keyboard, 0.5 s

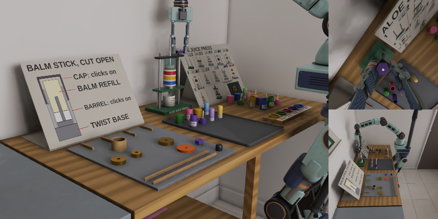R 71 170 1687, -1 100 0, 98 1 18, 39. Base. Camera 441, 0 26 97, 100 -1 0

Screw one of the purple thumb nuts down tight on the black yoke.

> q58
